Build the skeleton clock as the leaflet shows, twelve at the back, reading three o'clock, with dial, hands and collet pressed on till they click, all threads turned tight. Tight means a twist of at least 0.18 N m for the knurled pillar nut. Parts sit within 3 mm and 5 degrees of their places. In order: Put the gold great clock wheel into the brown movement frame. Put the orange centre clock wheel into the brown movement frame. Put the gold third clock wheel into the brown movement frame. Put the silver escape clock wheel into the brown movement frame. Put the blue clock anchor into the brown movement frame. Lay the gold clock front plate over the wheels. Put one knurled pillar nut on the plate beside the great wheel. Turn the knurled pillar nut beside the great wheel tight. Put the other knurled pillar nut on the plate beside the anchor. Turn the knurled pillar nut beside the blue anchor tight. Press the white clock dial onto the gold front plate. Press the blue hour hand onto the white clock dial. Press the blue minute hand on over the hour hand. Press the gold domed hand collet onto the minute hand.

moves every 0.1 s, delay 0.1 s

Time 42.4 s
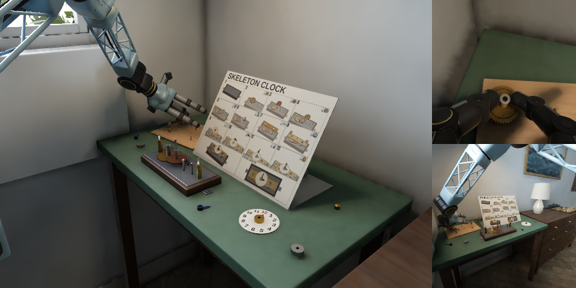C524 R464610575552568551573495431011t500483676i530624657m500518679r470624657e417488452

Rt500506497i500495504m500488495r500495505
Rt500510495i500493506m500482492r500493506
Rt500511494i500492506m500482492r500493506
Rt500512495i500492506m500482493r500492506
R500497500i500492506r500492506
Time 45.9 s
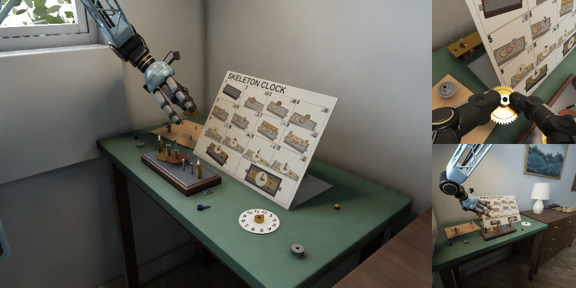C524 R479583515570569480477494403008t500484676i530595676m500516678r470595677e412467437

R511496465499520500500
R510497463499520500500
R508499462499520500500
R505502461499519500500
R503506460499519500500
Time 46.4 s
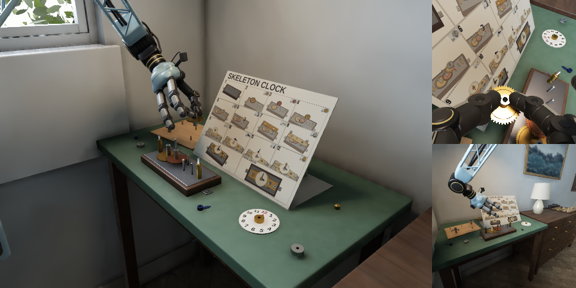C524 R483583495559568456445494417008t500484676i530595676m500516678r470595677e415467435

R499513460499520501500
R493520463500519501500
R489524472499516500500
R488522482499512500500
R492515492499507501500
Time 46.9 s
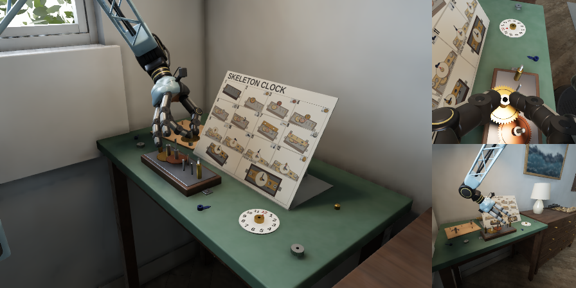C524 R479593478543568441423493437008t500484676i530595676m500516678r470595677e419470436

hold
R500500499500501500500
hold
hold
R500502500500500501500
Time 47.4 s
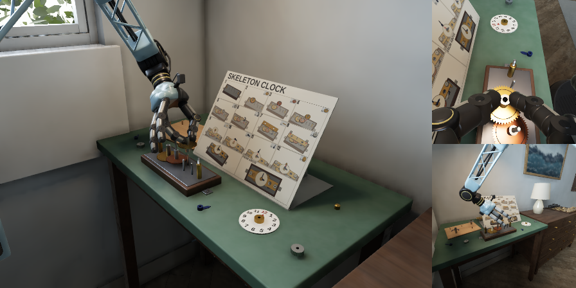C524 R478594477541568439421493439008t500484676i530595676m500516678r470595677e420471437

R501505500
R501506500500500501500
R500505500
R500505500
R500506500
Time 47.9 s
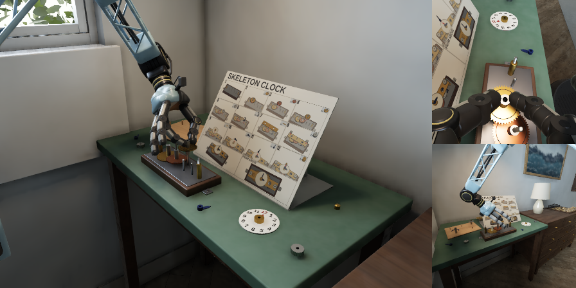C524 R478597477540569439421492439008t500484676i530595676m500516678r470595677e421472438

R500509500
R500512500
R500514500501500500500
R500514500
R500511500
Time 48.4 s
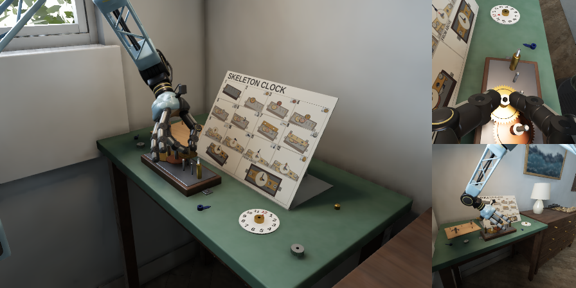C524 R479603477540569440421492439008t500484676i530595676m500516678r470595677e422476440

R500508500
R500504500
hold
hold
Rt500506498m500490497
R500499500t500499500m500499500
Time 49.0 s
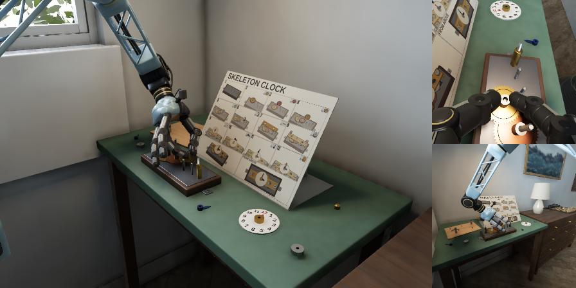C524 R479606477540569440421492439009t500484676i530595676m500516678r470595677e422477441

Rm500501500
hold
Rt500500499m500500499
Rt500499500m500501500
Rt500495500i500502499m500504500r500502499
Rt500489500i500515492m500509500r500516491
Rt500491500i500520489m500507500r500519489
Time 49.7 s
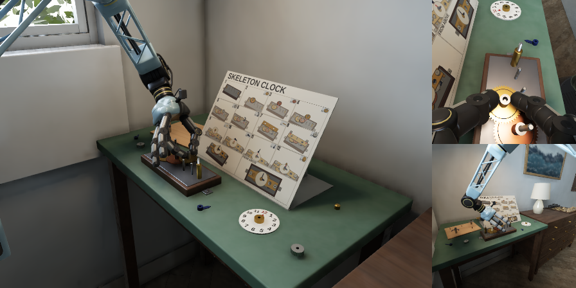C524 R479606477540569440421492439017t500480676i530596676m500520678r470596676e422477441

Rt500495500i500520488m500503500r500519488
Ri500515489r500515489
Ri500510492r500511491
Rr500507494
R500499500i500505496r500504497
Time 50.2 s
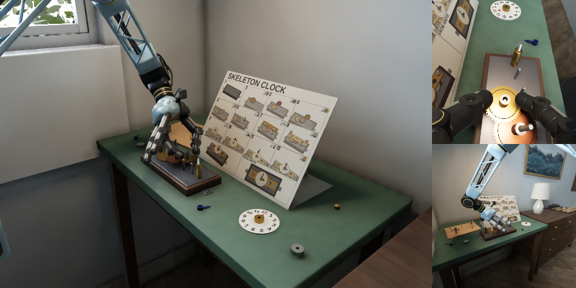C524 R479605477540569440421492439029t500473676i530621661m500525678r470622659e422477441

R500496500
R500490500
R500483499i500502498
R500476499
R500475500
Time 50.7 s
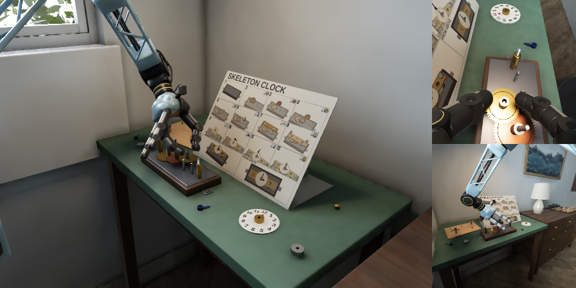C524 R479600477540569440421492439029t500473676i530623659m500525678r470625657e421473438

R500478500i500503497
R500486500
R500493500
hold
R500500500
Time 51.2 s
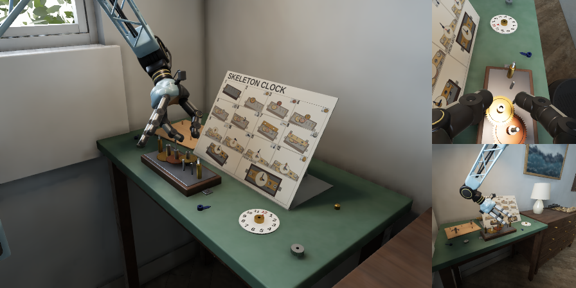C524 R478592477540569440421492439029t500473676i530622659m500525678r470625657e420469435

hold
Rt500496501m500503501
Rt500481506m500519505
Rt500457506m500541505
Rt500443499m500555499
Rt500451494m500546494
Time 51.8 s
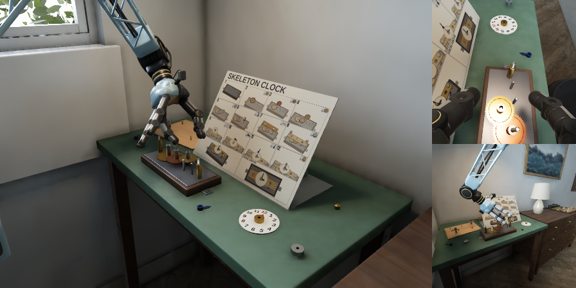C524 R478592477540569440421492439104t500437683i530622659m500564684r470625657e420470436

Rt500471493m500527494
Rt500487496
Rt500495498
Rt500497499
R497498505500502501500t500502500i500502498m500497500
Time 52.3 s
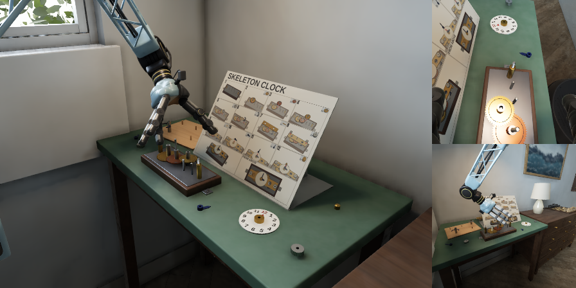C524 R478592477540569440421492439153t500408676i530622659m500590678r470625657e420470436

R493495514502505501500t500506500m500493500
R488493522504508502500t500509500m500491500
R485491527505511503500t500510499m500490499
R485492530505513503500t500509499m500490499
R486494531506514502500t500508499m500490499
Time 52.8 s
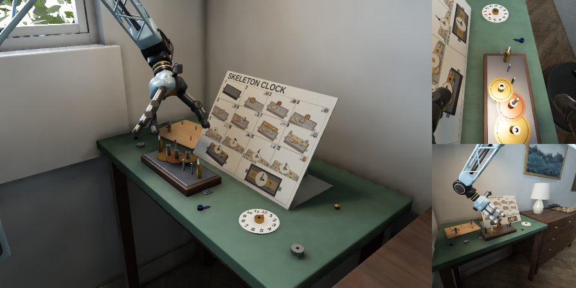C524 R472588489527575439413493452133t500420676i530621660m500576678r470625657e420474439

R487495530506514502500t500507500m500490500
R488495528507513502500t500507500m500490500
R489497528507513502500t500507500m500489501
R489498528507514502500t500507499m500489500
R491499528507514501500t500508500m500489500
